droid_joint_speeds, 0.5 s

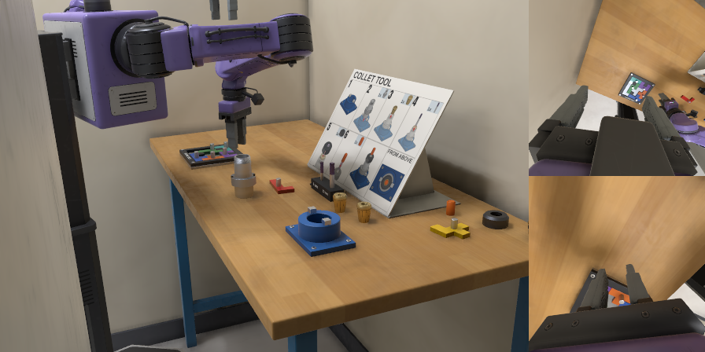R joints 94 30 72 117 -69 -87 -2, 384 -48 938, 1 1 -100, -91 -41 -1, 32. L joints 158 6 8 75 23 -101 37, 541 240 1272, 0 0 -100, 0 -100 0, 94. Torso joints 817. Base. Camera -405 -1316 1333, 54 78 -32, 81 -58 -4

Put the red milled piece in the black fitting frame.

[0.00, 1.03, -0.09, 0.37, -0.14, -0.06, -0.90, 0.66, 0.00, 0.00, 0.00, 0.01, -0.01, 0.02, -0.01, 0.00, 0.004, 0.000, 0.000, 0.000]
